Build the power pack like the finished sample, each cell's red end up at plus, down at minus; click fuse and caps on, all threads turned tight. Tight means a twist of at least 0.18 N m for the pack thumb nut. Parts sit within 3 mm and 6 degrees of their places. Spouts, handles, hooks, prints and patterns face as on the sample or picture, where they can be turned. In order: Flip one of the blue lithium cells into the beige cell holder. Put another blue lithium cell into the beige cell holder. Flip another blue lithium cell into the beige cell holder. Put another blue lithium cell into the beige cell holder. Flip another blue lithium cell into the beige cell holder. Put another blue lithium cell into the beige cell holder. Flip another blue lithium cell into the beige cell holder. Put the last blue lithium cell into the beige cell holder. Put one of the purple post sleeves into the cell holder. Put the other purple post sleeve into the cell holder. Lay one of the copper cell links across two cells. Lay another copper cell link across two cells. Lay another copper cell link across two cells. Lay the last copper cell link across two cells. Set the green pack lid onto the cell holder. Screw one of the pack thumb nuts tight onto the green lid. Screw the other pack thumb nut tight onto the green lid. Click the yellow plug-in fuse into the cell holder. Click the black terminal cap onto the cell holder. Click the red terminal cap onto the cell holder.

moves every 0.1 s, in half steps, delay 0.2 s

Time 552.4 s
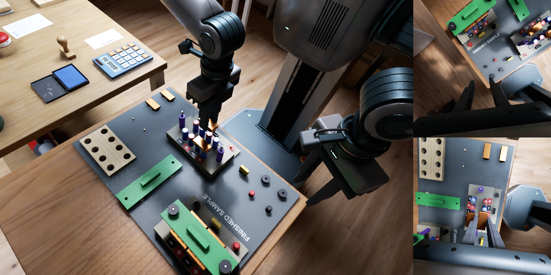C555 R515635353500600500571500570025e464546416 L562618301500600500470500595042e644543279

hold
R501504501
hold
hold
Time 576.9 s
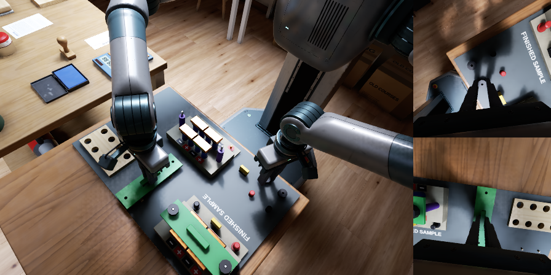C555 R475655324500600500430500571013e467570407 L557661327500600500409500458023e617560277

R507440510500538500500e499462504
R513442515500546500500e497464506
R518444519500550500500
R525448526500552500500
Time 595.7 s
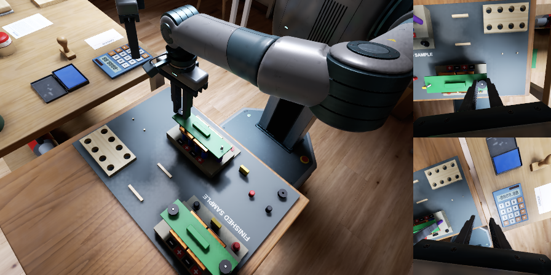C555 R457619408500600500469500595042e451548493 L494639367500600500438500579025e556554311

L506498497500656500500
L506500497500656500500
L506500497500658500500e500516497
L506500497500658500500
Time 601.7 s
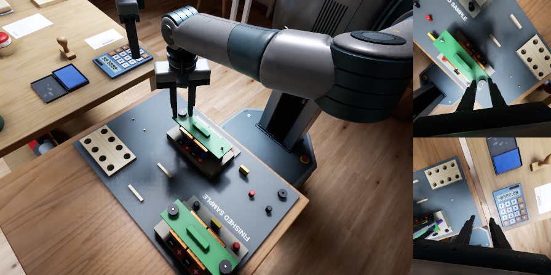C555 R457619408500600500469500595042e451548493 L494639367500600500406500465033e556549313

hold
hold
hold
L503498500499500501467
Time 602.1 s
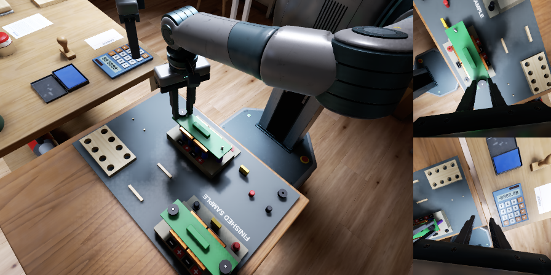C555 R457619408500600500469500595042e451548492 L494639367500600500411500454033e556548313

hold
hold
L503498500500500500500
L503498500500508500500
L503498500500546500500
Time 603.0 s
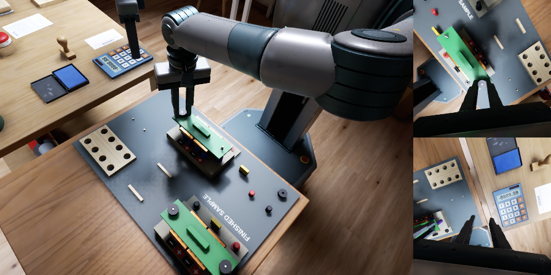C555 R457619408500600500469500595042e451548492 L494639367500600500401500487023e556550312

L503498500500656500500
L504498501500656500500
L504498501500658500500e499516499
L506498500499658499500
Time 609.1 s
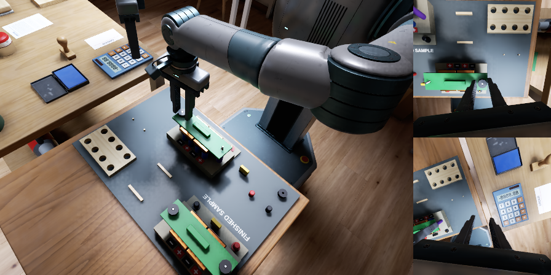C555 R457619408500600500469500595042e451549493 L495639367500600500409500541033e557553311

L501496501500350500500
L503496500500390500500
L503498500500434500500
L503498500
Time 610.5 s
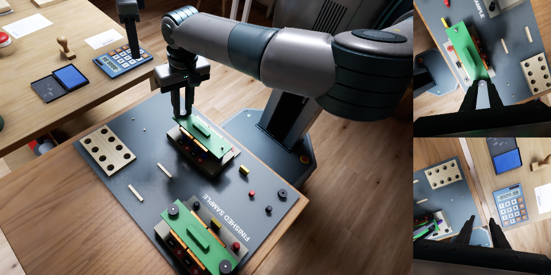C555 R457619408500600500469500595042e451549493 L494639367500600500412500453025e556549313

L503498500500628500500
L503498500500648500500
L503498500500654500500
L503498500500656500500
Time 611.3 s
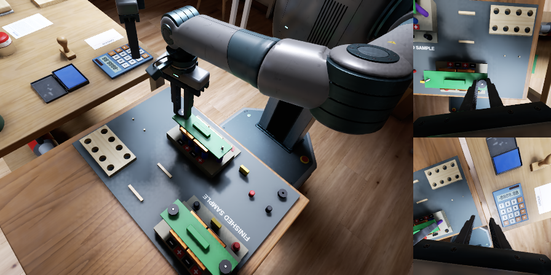C555 R457619408500600500469500595042e451548493 L494639367500600500430500571025e556555311

L504498498500658500500
L504498498500658500500
L504500498500658500500
L504500498500656500500
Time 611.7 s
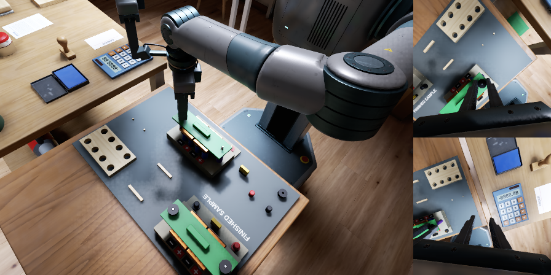C555 R457619408500600500469500595042e451548493 L494639367500600500506500600025e557557310

L504500498500656500500
L504500498500656500500
L504500498500658500500
L504500498500658500500e501508499
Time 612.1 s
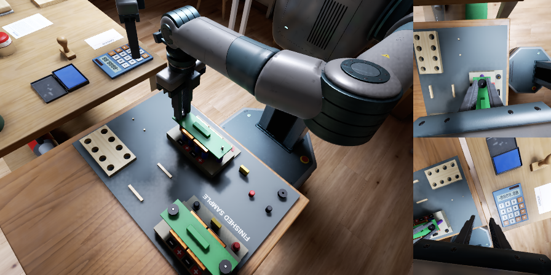C555 R457619408500600500469500595042e451548492 L494639367500600500578500563025e556560310

L504500498500658500500
L503500497500658500500
L503500497500656500500
L503500497500656500500
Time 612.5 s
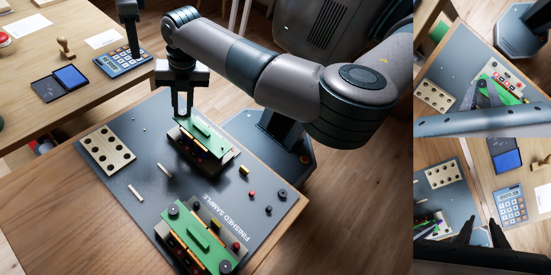C555 R457619408500600500469500595042e451549492 L494639367500600500599500484025e557561310

L503500497500656500500
L503500497500658500500
L501500499501658501500
L501500499501658501500e503506497
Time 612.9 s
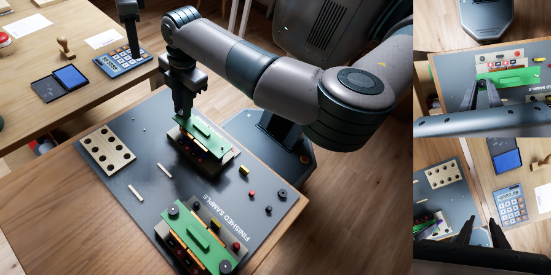C555 R457619408500600500469500595042e451549492 L495639367500600500555500417025e556563310

L501500499501656501500
L501500499500650500500
L503500500500610500500
L503500500500566500500
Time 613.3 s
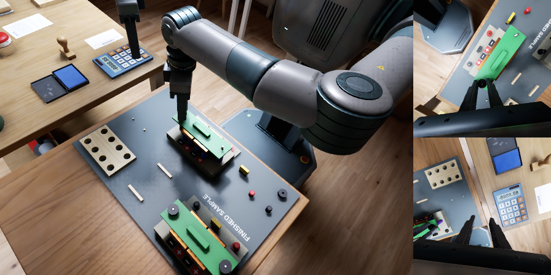C555 R457619408500600500469500595042e451549492 L495639367500600500475500403025e557564309

hold
hold
hold
hold
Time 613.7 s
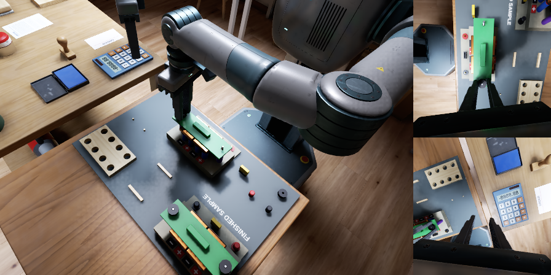C555 R457619408500600500469500595042e451549492 L494639367500600500441500419025e557565309

L503500500500500500510
L503500500500500500508
L503498500500492500500
L503496500501454501500
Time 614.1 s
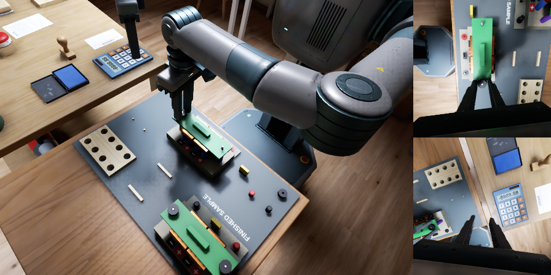C555 R457619408500600500469500595042e451549492 L495639367500600500440500420035e557565309

L501496501501410501500
L501498501501372501500
L501498501500354500500
L503498500500348500500
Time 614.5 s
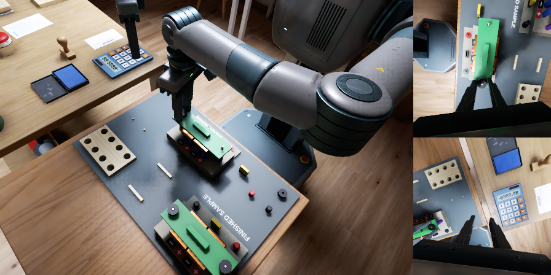C555 R457619408500600500469500595042e451549493 L494639367500600500463500407033e557564309

L503498500500346500500e497490503
L503498500500344500500
L503498500500344500500
L503498500500344500500
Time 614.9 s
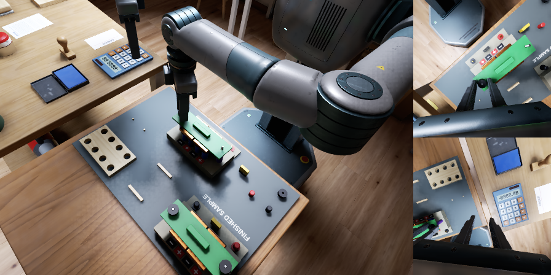C555 R457619408500600500469500595042e451549493 L494639367500600500541500409033e557563309

L503498500500344500500e500488503
L503498500501344501500
L503498500501344501500
L503498500500346500500
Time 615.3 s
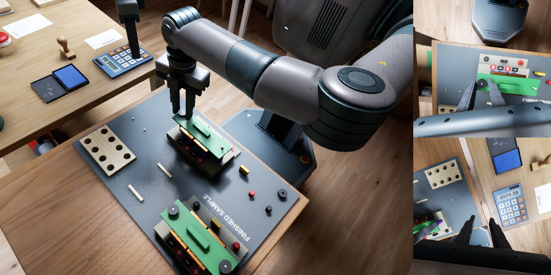C555 R457619408500600500469500595042e451549493 L494639367500600500595500469033e557561310

L503498500500346500500
L501498501500344500500
L501498501500352500500e497484506
L501498501500390500500
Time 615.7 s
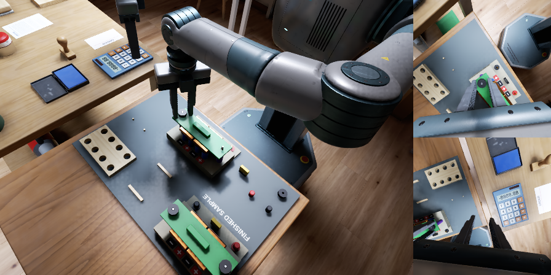C555 R457619408500600500469500595042e451549493 L495639367500600500588500548033e557559310

L503498500500436500500
hold
hold
hold
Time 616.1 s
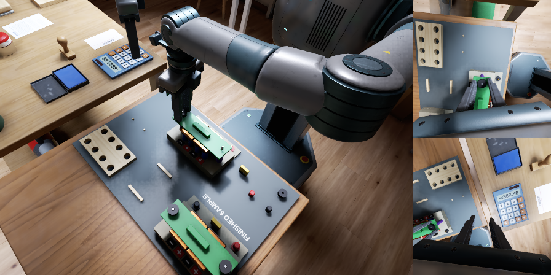C555 R457619408500600500469500595042e451549493 L494639367501600500548500588033e556557311

hold
L503498500499500501467
hold
hold
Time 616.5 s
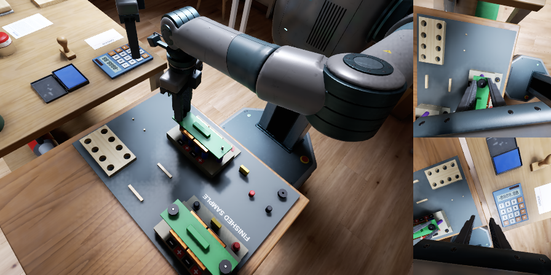C555 R457619408500600500469500595042e451549493 L494639367500600500546500589025e557557311

hold
L503498500500506500500
L503498500500540500500
L503498500500582500500
L503498500500616500500
L503498500500632500500
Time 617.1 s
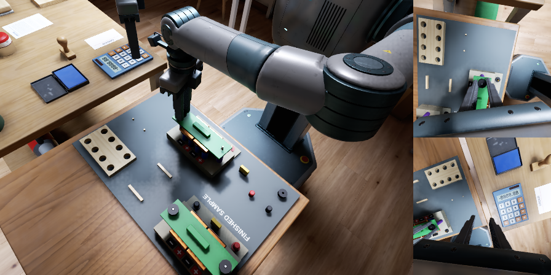C555 R457619408500600500469500595042e451549493 L494639367500600500554500584025e557558311

L503498500500638500500
L503498500500640500500
L503498500500640500500
L503498500500640500500e497512500
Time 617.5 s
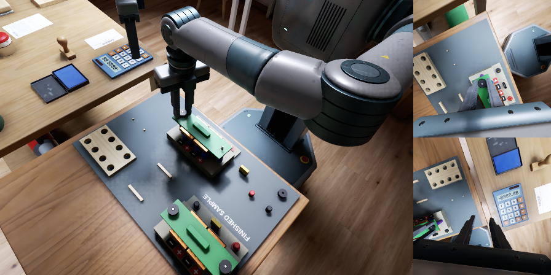C555 R457619408500600500469500595042e451549493 L494639367500600500595500531025e557560310

L503498500500642500500
L503498500500642500500
L503498500500642500500
L503498500500642500500
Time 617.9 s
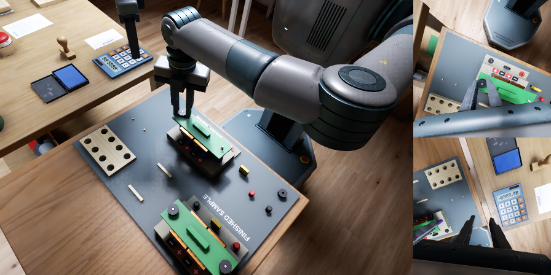C555 R457619408500600500469500595042e451549493 L494639367500600500591500458025e557562310

L503498500500642500500
L503498500500636500500
L503498500500602500500
hold
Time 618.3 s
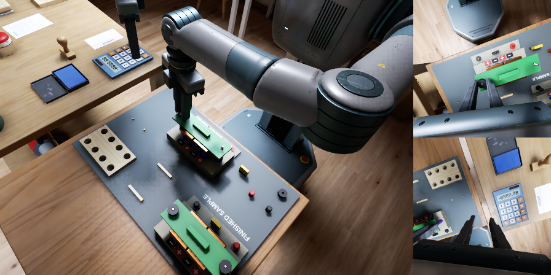C555 R457619408500600500469500595042e451549493 L494639367500600500539500408025e557564309

hold
hold
L503498500500504500500
hold
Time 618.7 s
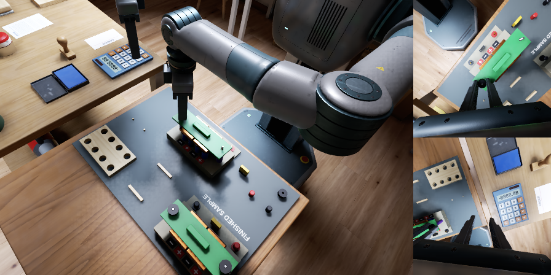C555 R457619408500600500469500595042e451549493 L494639367500600500505500400023e557564309

hold
L503498500500546500500
L503498500500582500500
L503498500500584500500
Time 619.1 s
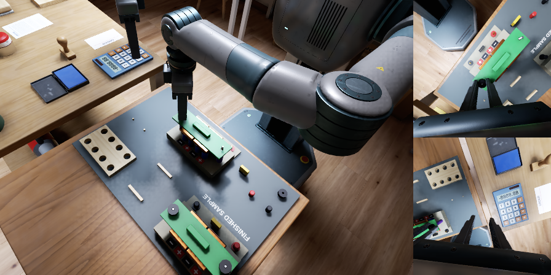C555 R457619408500600500469500595042e451549493 L494639367500600500504500400023e557565309

L503498500500558500500
hold
hold
hold
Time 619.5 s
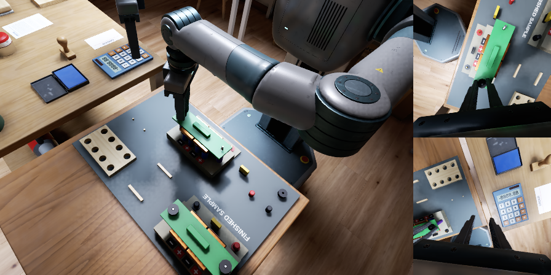C555 R457619408500600500469500595042e451549492 L494639367500600500469500405023e557565309

hold
L503498500500504500510
hold
hold
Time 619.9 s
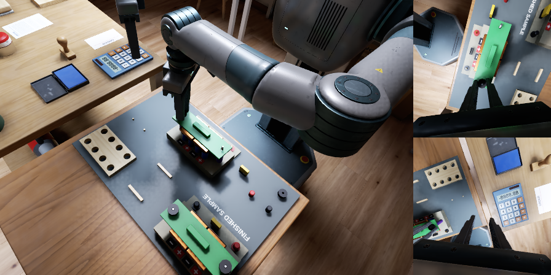C555 R457619408500600500469500595042e451549492 L494639367500600500466500406028e557565309

hold
L503496500
L503484500500498500500
L504470498500492500500
L510462495499480501500
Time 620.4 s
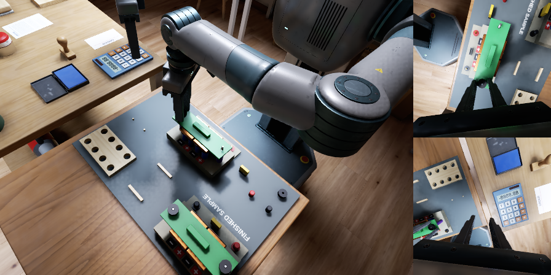C555 R457619408500600500469500595042e451549493 L494639367500600500465500406033e557565309

L518460489500468500500e516468488
L533464479500458500500e525472479
L548470468500454500509e541474464
L573480453500450500500
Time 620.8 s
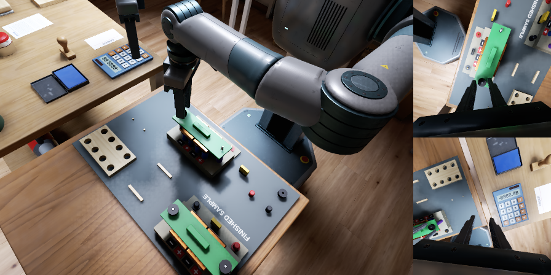C555 R457619408500600500469500595042e451549493 L496634366500600500475500403033e559561308

L592488438500448500500
L610498427500450500500
L620506420500452500500
L625514417500456500500
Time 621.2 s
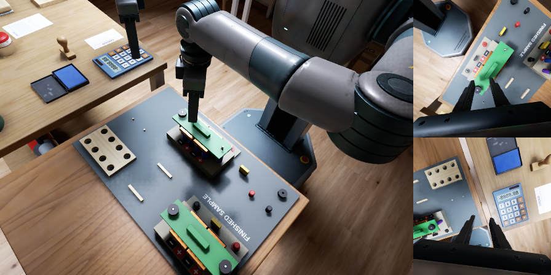C555 R457619408501600500469500595042e451549493 L506631359500600500502500400042e570558298

L627518415501458499500e628508425
L628520417501460499500
L627522415501460499500
L627524415500460500500
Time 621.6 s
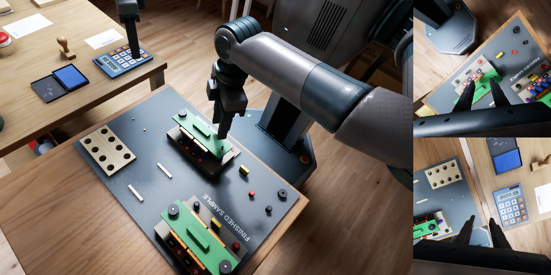C555 R457619408501600500469500595042e451549493 L525633346499600500525500403042e589559286

L627528415499460499500
L627532418499458499500e653520461
L623534420500454497500
L614538426501452499500
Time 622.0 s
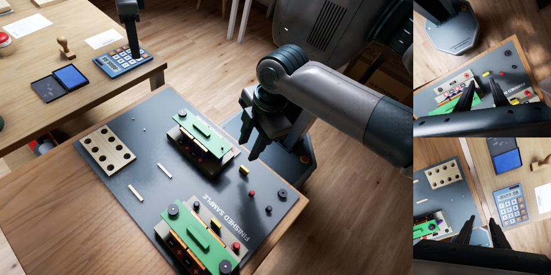C555 R457619408501600500469500595042e451549493 L544637333499600500545500411042e612562278

L602542433501450499500
L581546447500450500500
L562548459499452499500
L540552474499464499500
